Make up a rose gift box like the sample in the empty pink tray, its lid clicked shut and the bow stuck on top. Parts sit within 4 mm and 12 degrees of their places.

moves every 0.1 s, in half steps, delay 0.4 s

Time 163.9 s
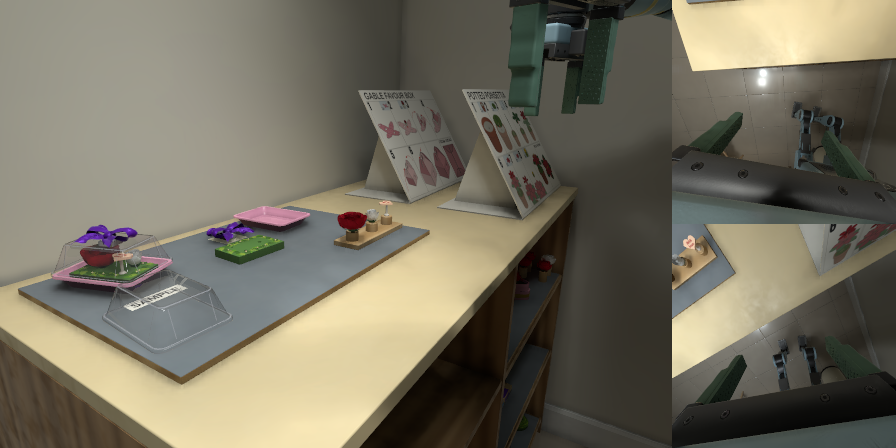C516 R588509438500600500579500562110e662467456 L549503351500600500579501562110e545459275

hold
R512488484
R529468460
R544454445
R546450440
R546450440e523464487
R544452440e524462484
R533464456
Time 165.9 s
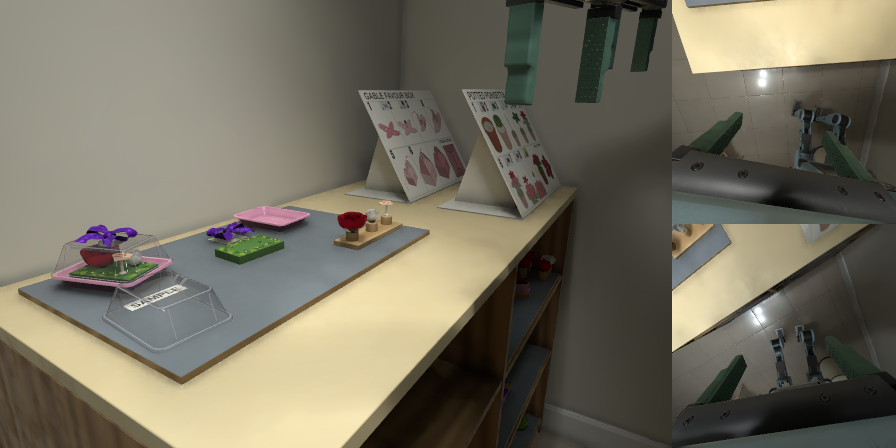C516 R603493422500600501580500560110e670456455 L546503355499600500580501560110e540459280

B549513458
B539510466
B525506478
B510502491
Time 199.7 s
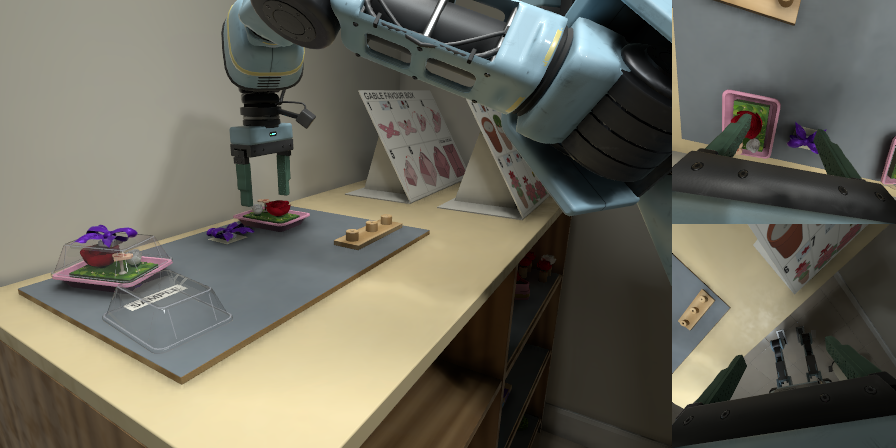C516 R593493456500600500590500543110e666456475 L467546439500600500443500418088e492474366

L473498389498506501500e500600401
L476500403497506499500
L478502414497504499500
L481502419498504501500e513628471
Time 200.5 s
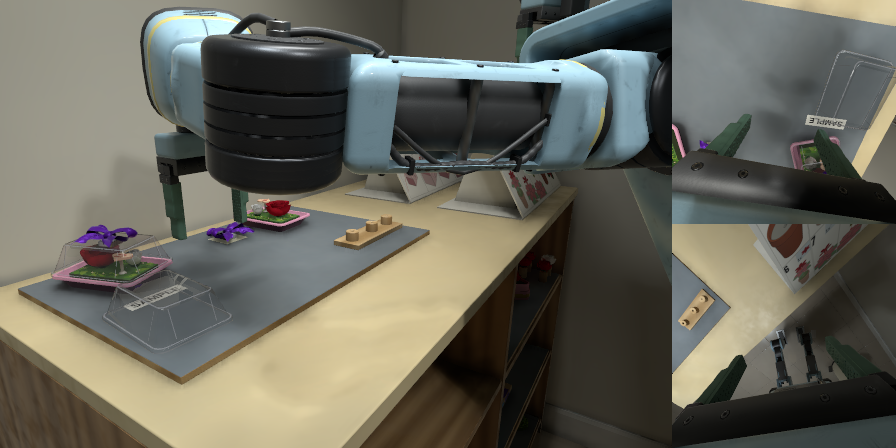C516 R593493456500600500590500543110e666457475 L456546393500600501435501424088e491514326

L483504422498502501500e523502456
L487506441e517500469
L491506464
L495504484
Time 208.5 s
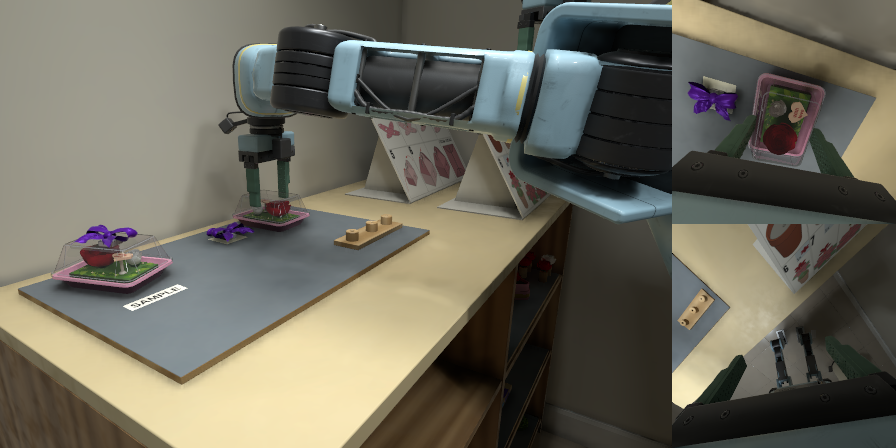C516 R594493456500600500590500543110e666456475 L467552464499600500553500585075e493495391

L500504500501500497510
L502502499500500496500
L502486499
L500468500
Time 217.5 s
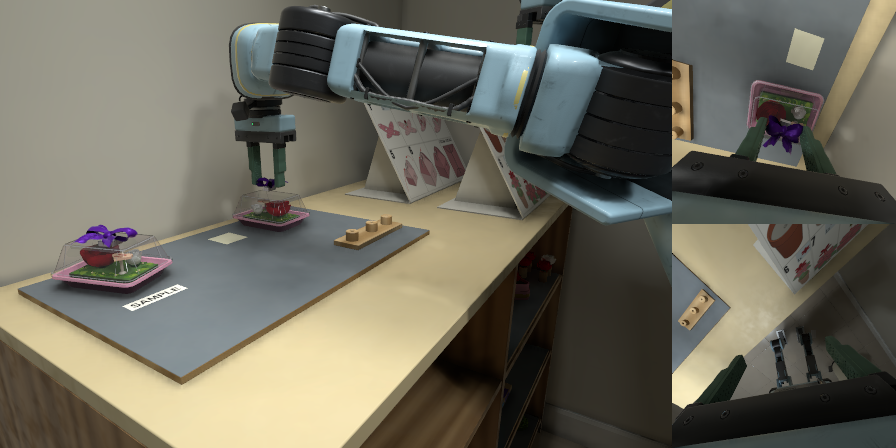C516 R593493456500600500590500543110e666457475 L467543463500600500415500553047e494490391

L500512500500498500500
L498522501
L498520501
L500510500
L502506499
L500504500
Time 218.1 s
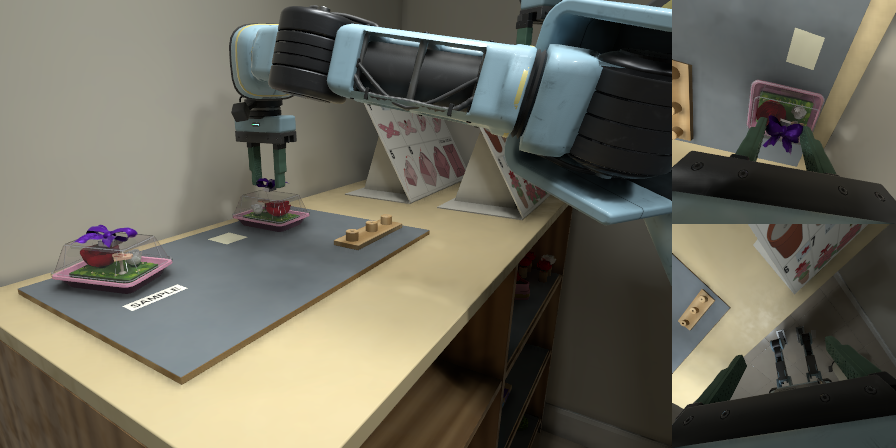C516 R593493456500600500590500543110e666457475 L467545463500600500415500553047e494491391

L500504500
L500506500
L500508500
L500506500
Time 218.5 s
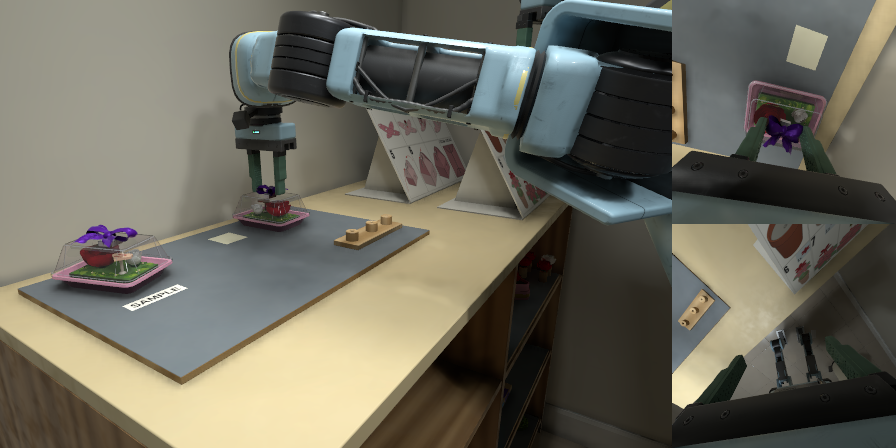C516 R593493456500600500590500543110e666457475 L467547463500600500415500553047e494492391

hold
hold
hold
hold
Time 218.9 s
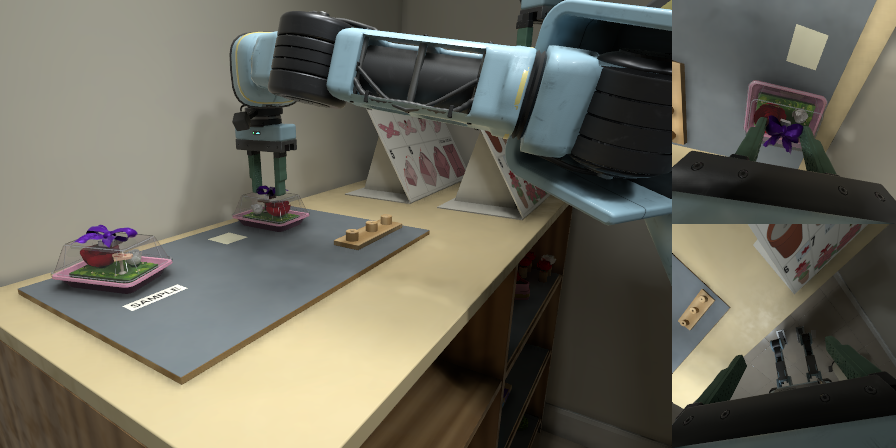C516 R594493456500600500590500543110e666457475 L467547463500600500415500553047e494492391

hold
hold
hold
hold
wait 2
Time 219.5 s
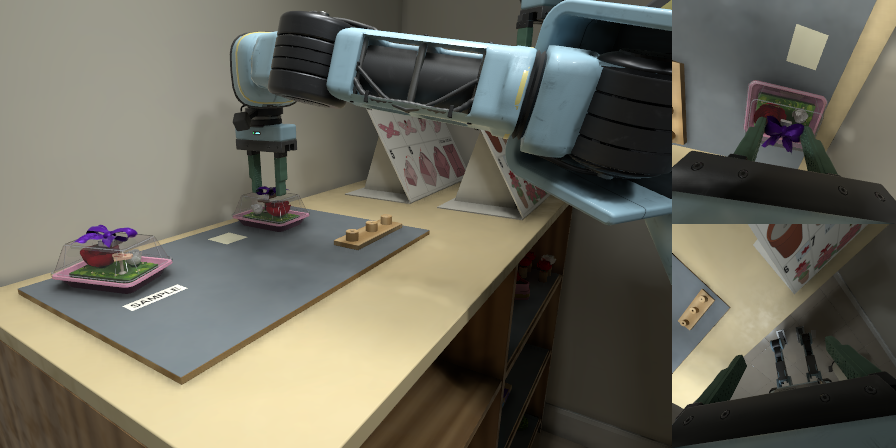C516 R594493456500600500590500543110e666457475 L467547463500600501415500553048e494492391

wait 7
L500494500
L499490498
L500492500
L500498500498500501500
L500498500
hold
L500500500
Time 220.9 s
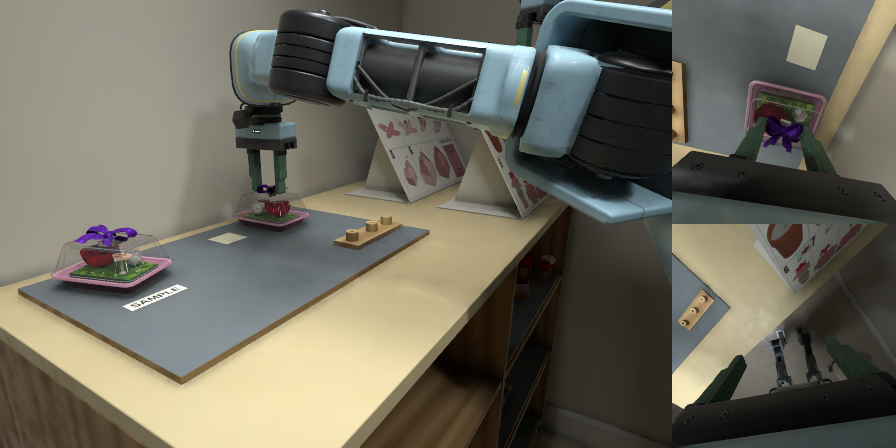C516 R593493457500600500590500543110e666457475 L467546463500600500415500553047e494491391

hold
hold
L500502500
L500504500502500499500
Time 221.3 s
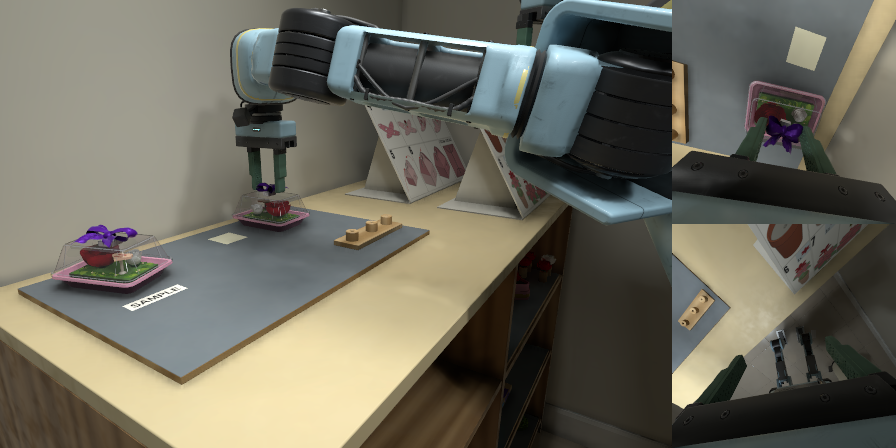C516 R593493456500600500590500543110e666457475 L467546463500600499415500553047e494491391

L500506500
L500506500
L500506500
L500506500
L500506500
L500508500
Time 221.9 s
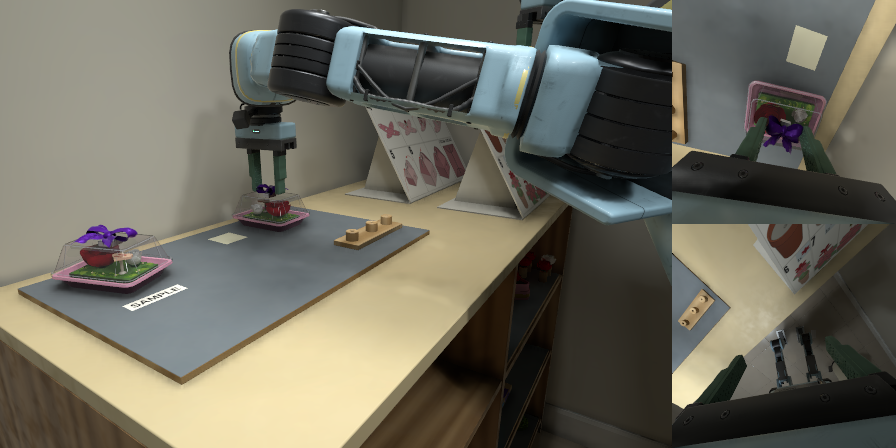C516 R593493456500600500590500543110e666457475 L467547463500600500415500553047e494491391

hold
hold
hold
L500506500
hold
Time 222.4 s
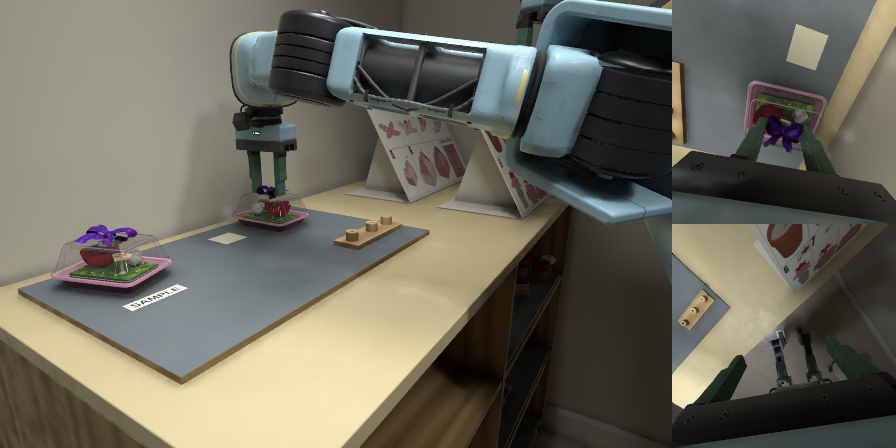C516 R594493456500600500590500543110e666457475 L467547463500600501415500553047e494491391

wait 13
L500508500
hold
L500506500
hold
hold
hold
hold
hold
hold
hold
L500508500
hold
L500506500
hold
hold
hold
hold
hold
hold
L500508500
hold
L500506500
hold
hold
L500496500
L500492500
L500492500498502501500
hold
L500498500500500500500
hold
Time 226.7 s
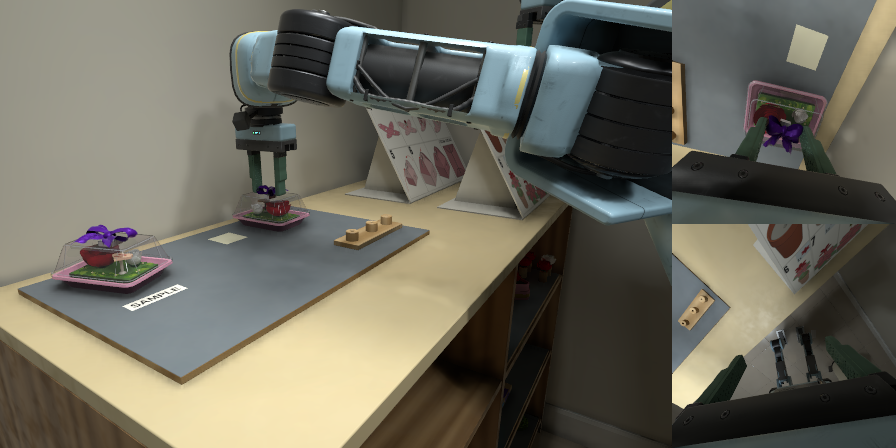C516 R593493457500600500590500543110e666457475 L467547463500600500415500553047e494491391

hold
L500504500
L500506500500498500526
L500506500
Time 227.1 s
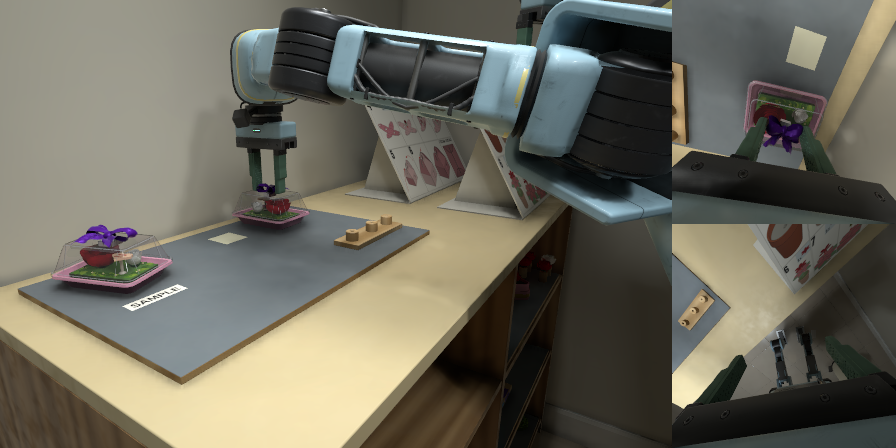C516 R593493456500600500590500543110e666457475 L467546463500600500415500553047e494491391

L498500501500500500500
L500490500500502500500
L500478500
L500466500
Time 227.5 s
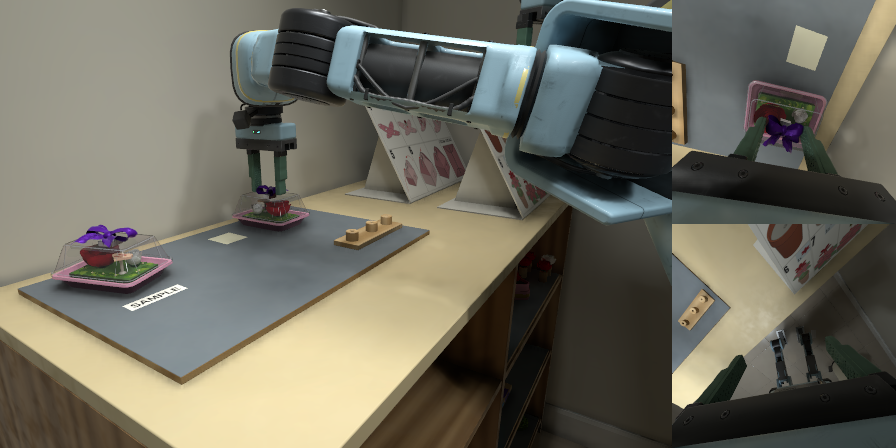C516 R593493456500600500590500543110e666457475 L467547463500600500415500552071e494491391

L503456498500500500507
L518442483
L531432466
L539432456e486476444
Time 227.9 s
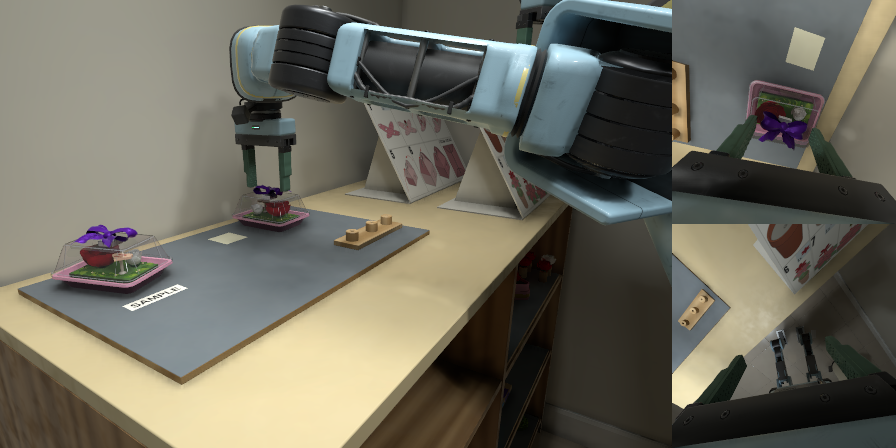C516 R593493456500600500590500543110e666457475 L467543463500600500415500553073e494489391

L538440457
L528458468
L519476480
L510490490
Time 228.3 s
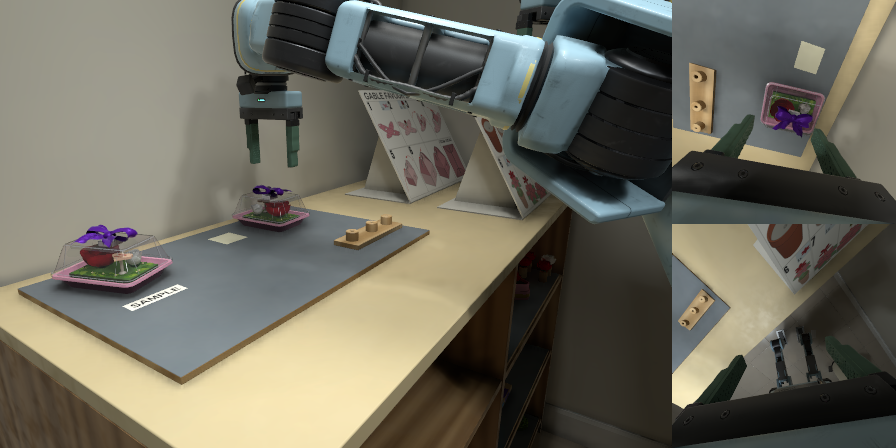C516 R593493456500600500590500543110e666457475 L474528456500600500415500553080e493483383

hold
hold
hold
hold
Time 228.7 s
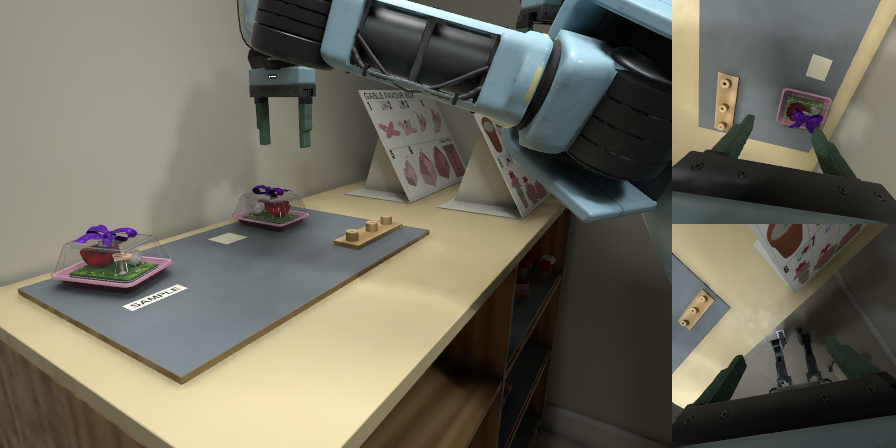C516 R593493456500600500590500543110e666457475 L477523452500600500415500553080e492481378

hold
hold
hold
hold
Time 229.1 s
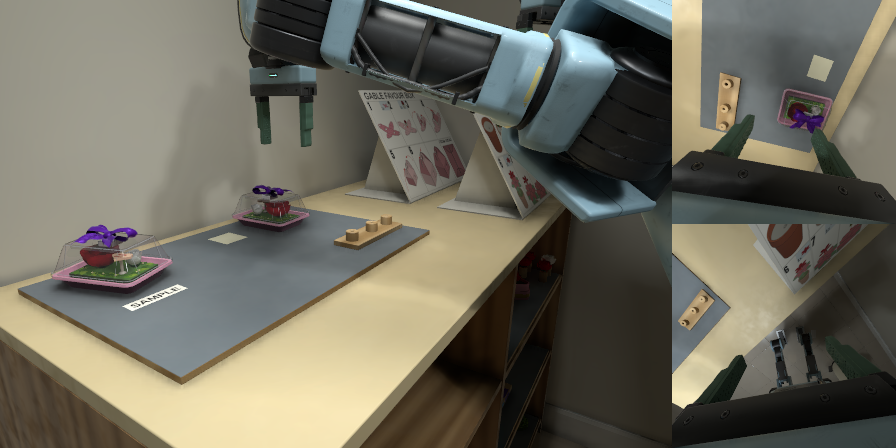C516 R593493456500600500590500543110e666457475 L477523452500600500415500553080e492481378

hold
hold
hold
hold
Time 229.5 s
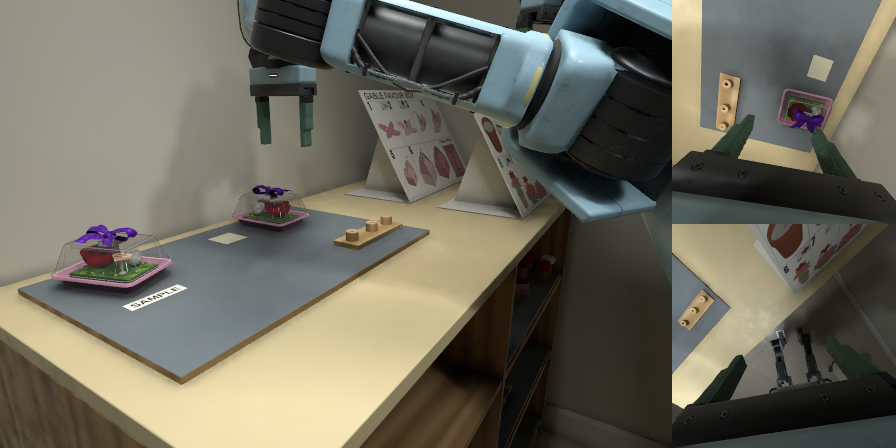C516 R593493456500600500590500543110e666457475 L477523452500600500415500553080e492481378

done
